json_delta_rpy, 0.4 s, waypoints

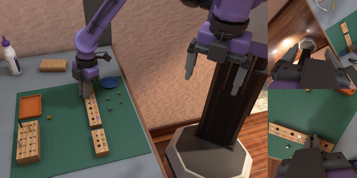R 489 -480 34, 17 -4 -99, -25 -97 0, 11. L 547 -44 318, 0 0 -100, 0 -100 0, 94. Camera 1012 8 675, -66 -35 -67, -48 88 1

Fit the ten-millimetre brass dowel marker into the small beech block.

{"right": {"position": {"x": 0.3, "y": 0.0, "z": 2.3}, "rotation": {"roll": 0.0, "pitch": 0.1, "yaw": 0.4}, "grip": 0.09}, "left": {"position": {"x": 0.2, "y": 0.1, "z": 0.0}}}
